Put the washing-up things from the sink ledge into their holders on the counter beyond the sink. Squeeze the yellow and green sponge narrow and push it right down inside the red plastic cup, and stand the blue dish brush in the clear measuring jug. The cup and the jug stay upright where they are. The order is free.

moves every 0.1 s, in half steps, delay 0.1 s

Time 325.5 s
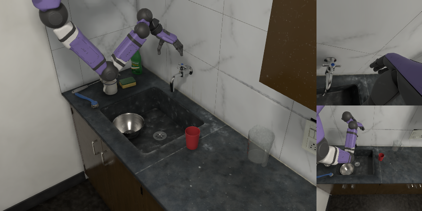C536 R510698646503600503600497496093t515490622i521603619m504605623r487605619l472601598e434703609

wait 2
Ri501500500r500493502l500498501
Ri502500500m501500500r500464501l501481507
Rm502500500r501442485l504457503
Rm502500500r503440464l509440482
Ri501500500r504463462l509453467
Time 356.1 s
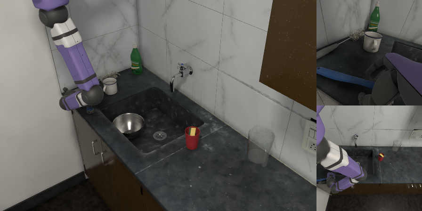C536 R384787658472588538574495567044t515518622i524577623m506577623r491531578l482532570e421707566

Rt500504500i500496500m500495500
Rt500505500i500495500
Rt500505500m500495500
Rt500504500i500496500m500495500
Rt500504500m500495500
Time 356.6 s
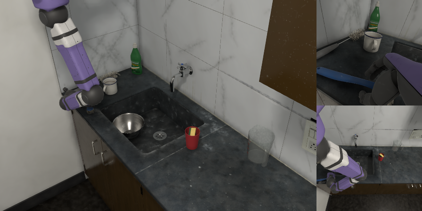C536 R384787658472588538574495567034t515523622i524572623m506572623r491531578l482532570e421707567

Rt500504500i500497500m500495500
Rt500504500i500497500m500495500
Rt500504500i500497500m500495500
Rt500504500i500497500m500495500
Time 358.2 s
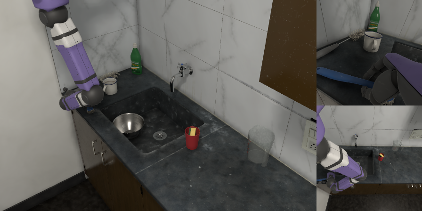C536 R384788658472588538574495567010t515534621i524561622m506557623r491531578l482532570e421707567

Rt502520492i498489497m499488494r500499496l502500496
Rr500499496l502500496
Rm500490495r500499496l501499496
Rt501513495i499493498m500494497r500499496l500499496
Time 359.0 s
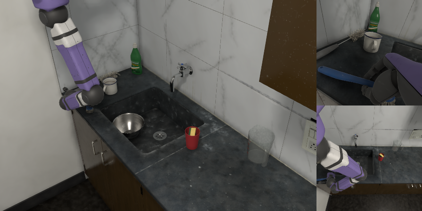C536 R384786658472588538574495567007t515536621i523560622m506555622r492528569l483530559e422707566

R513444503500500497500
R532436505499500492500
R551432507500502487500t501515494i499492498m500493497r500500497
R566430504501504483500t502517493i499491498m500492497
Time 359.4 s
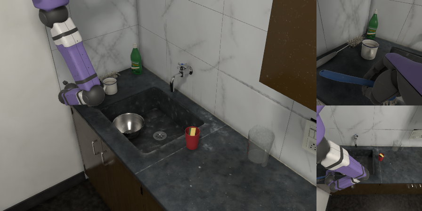C536 R388775659474589537574493567006t514536621i523560622m506555622r492528566l484531557e422705561

R576430504501504480500t502519492i499490497m500491496
R581434501499504479500
R584436498500506477500t502521492i499489497m499491496
R585438493499508476500l499500500
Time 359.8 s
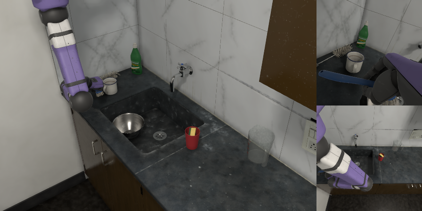C536 R404760660488592537574483565005t514536621i523559622m507554622r492528566l484531557e410703546

R584440491496508476500
R586440489496508476500
R587438488493508477500
R588440486490508477500t504522491r500501498l501500501
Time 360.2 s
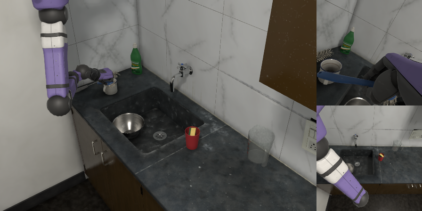C536 R423747658506593535573472562005t514536622i524558622m507553622r492528564l483531556e388702542

R588440486490508477500
R587440480490506477500
R589442479489506478500
R587444478488506480500
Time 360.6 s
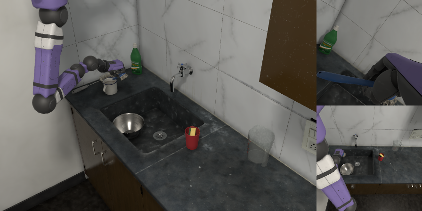C536 R443733654524593527571464561005t514536622i524558622m507553622r492529564l483531556e370706552

R588442476486506479500
R587444472485504480500
R588444473484504482500
R588446473484504482500
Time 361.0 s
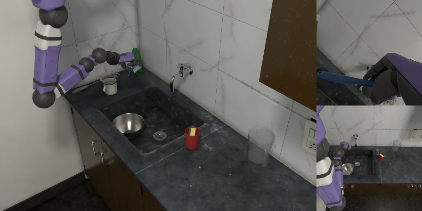C536 R462721649539591517567460563005t514536622i524558622m507553622r492529564l483531556e366711569

R588446470483502483500
R589450469481504485500
R592454468481504485500t504518493i498493498m499493497
R593460470478502485500t504516493i499494498m499494497l501500500
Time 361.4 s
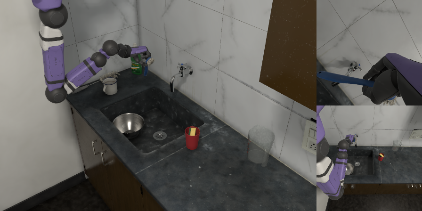C536 R482709642550586503564461566005t514536622i524558622m507553622r492529564l483531556e377715584

R596466469477500487500t504515494i499494498
R598474473478500490500
R601484470478498492500
R603496477478496492500t503518493i499493498
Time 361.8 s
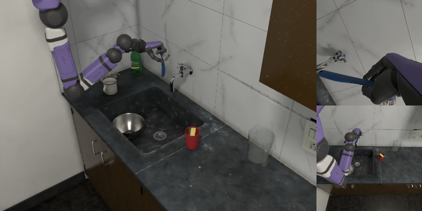C536 R503702635558581489561466572005t515536622i524559622m507553622r492529564l483531556e396716593

R604506478479494494500t503520492i498491498m499493497
R604516486480490497500t503521491i498490497m499492496
R607524485481488498500i498489497
R603532490481486498500t503521491i498487496m499490496
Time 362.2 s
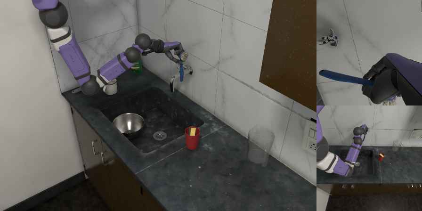C536 R526702630562576479556476580005t515537622i523559622m507553622r492529564l483531556e415712596

R598538489483486499500
R596538489484484500500
R590538490484484500500
R570530492487486500500
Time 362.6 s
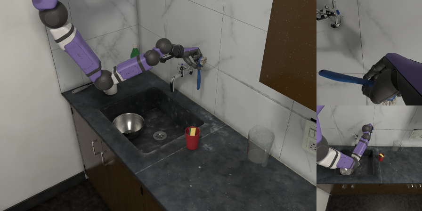C536 R548710627565572476546488588004t515536622i524559622m507553623r492529564l483531556e432706595

R548520495492490501500
R525510497497494500500
R508504499t502519493i498490497m498492496
Rt502516494i498491498m498493497
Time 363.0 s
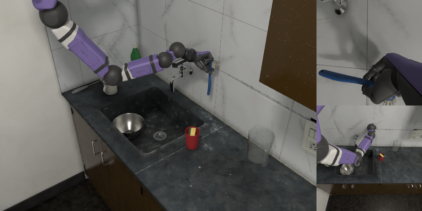C536 R560714625566571476539494592004t515536622i524559622m507553623r492529564l483531556e442700595

R499500502500500500500t502515494i499492498m499494497
hold
B500495500
B500485500
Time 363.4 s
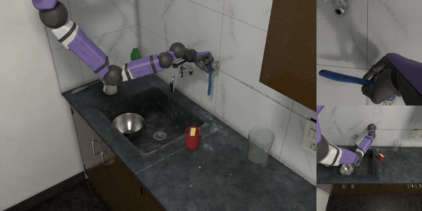C536 R560714625566571476539494592005t515536622i524559622m506553623r492529564l483531556e442700594

B500474499
B500464499
B500456499
R501500498 B500448499
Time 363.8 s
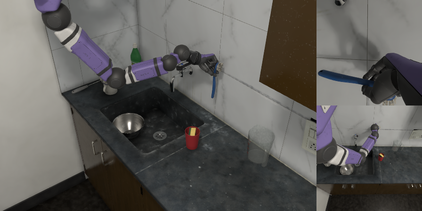C536 R566714617566571476539494592005t515536622i524559622m507553623r492529564l483531556e448700586

B500442499
B500437499
B500434499
B501433498
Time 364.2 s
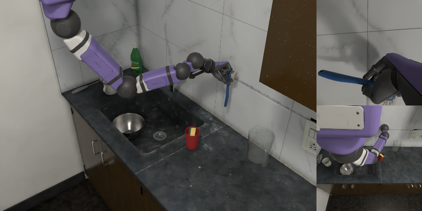C536 R581714596566571476540494592005t515536622i524559622m507553623r492529564l483531556e462700566

B501433498
B500435499
B500438499
B501444499
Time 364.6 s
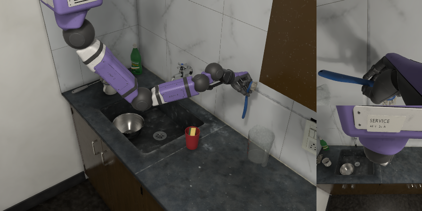C536 R598714572566571476540494591005t515536622i524559622m507553623r492529564l483531556e480700542

B501450499
R499500502 B500458499
B500467499
B501478499
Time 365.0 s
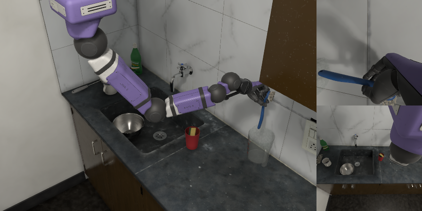C536 R612714553566571476540494591005t515536622i524559622m507553623r492529564l483531556e493700524

B500488500
hold
hold
hold
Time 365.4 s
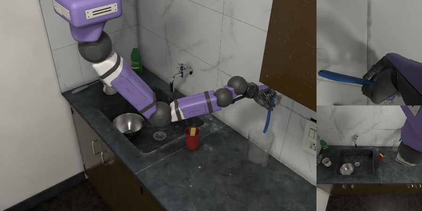C536 R615715547566571476540494591005t515536622i524559622m507553623r492529564l483531556e497700519

hold
hold
R500514503502500501500
R499532504502500504500
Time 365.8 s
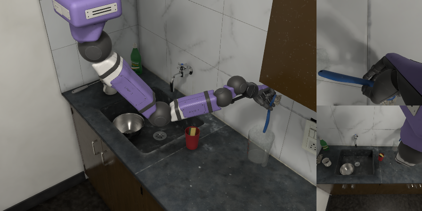C536 R615714548566571476540494591005t515536622i524559622m507553623r492529564l483531556e496700519

R497550508504500505500
R497560510505500506500
R496568512505500506500
R497570510505500506500
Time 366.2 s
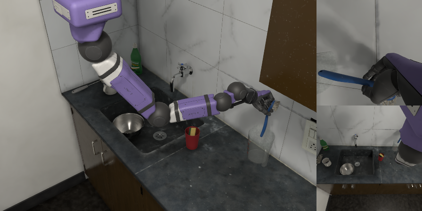C536 R615725550563574478541493591005t515536622i524559622m507553622r492529564l483531556e495701519

R497572508504500505500
R498570506503500502500
R499568504502500501500
R499564502
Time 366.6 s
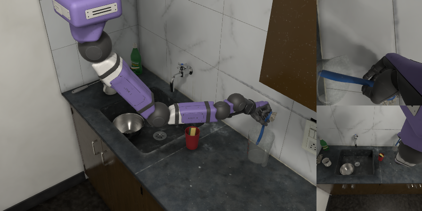C536 R614740551560577480541492591005t515536622i524559622m507553623r492529564l483531556e494701520

R500556500t502517494i498491498
R498548499t502515494i498492498
R500538500
R500528500t502516494
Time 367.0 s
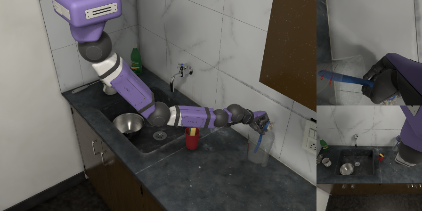C536 R614753552560577480541492591005t515536622i524559622m507553622r492529564l483531556e495701520

R500518500
R498516499t503517494i498492498
R499516494502500504500t504519493i498491498m499493497
R503512490507500508500t505520492i498490497m499493497
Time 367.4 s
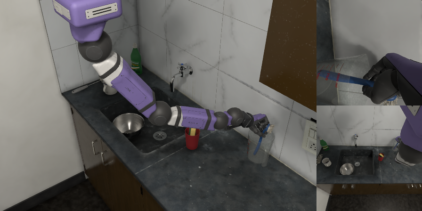C536 R615756552561577480541491591003t514537622i523558622m506552622r492529564l483531556e496700521

R503510487508500509500t506520491i499489496m499492496
R501508488508498509500m499494496
R501506493m499494497
hold
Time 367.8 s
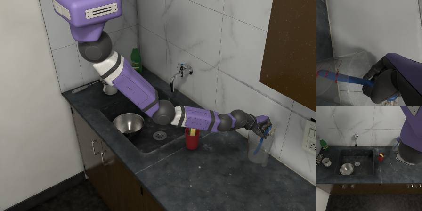C536 R616757550557580484541488590001t514538622i524558622m506550621r492529564l483531556e500697518

R494506501500500503500
hold
R494506501t503515494i498491497m500497498
Rt501505498i499497499m500499499r500500499
Rt500499500i500501500m500501500r499500500
Rt500498500i500502500m500502500r499500500
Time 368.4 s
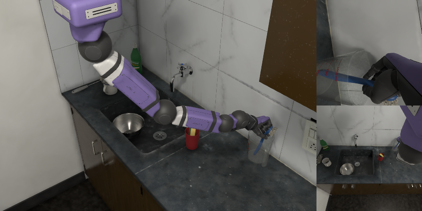C536 R617757549557581485541488590003t514537622i524559622m505551621r492529564l483531556e501697518

Rt501497500i501503500m500503500r500500499
Rt501496500i501504500m500504500r500500499
Rt501488500i500514501m500517501r500500503l500500506
Rt500488500m500518501r499501510l500499507
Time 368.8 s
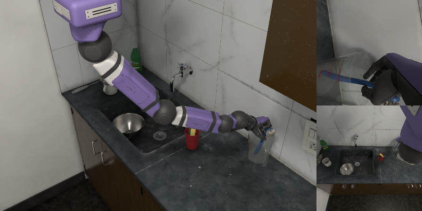C536 R616758549556581485541488590012t515533622i525563622m505555622r492529564l483531556e501697518

Rt500492500i499508501m501514501l500500507
Ri499501500l500500506
Rt500499500r500501503l499502507
Rr500501503
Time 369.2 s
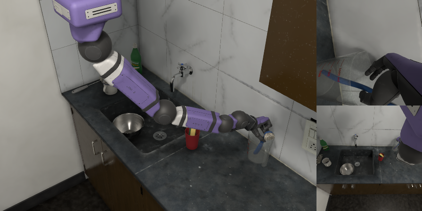C536 R616758549556581485541488590035t515522622i524573623m506572623r491530574l483531565e501697518

Rm500501500r500501503l500501505
R495494504r500501502l500501502
R488488509l500500502
R482482514
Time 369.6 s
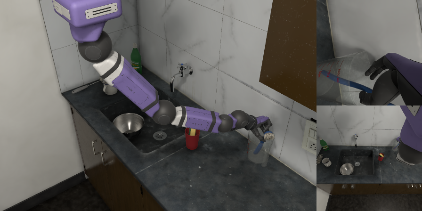C536 R615757550556581485541488590036t515522622i524573623m506573623r491531578l482532570e500697518

R476476517
R471470521
R468466521t500496500i500505500m500504500
R467456523t500487500i500513500m500513500
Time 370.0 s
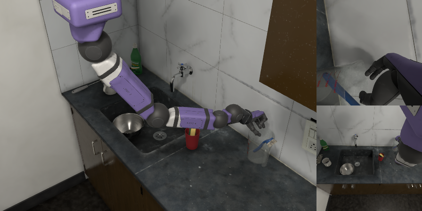C536 R610751554556581485541488590036t515522622i524573623m506573623r492531578l481532571e494702519

R462450526t500481500i500518500m500518500
R461446528i500514499m500514500
R460448525
R468456521
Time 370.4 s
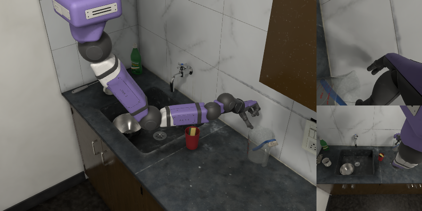C536 R601740559556581485541488590073t515504622i524591622m506591623r492531578l481532571e486706521

R478470516
R489484507
hold
R500500500
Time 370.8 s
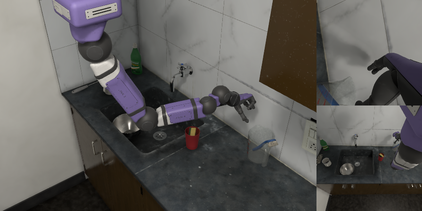C536 R597734562556581485541488590075t515502622i524592622m506592623r492531578l481532571e483708521

hold
hold
hold
hold
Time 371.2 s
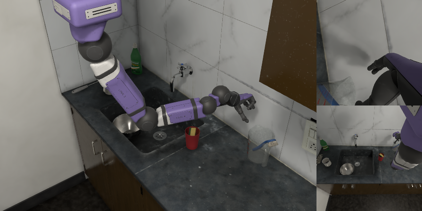C536 R597734562556581485541488590075t515502622i524592622m506592623r492531578l481532571e483708521

hold
hold
hold
hold
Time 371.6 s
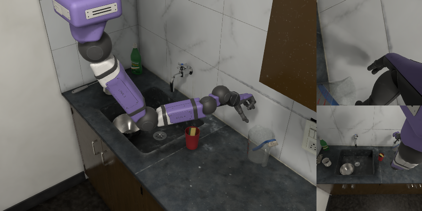C536 R597734562556581485541488590075t515502622i524592622m506592623r492531578l481532571e483708521

done
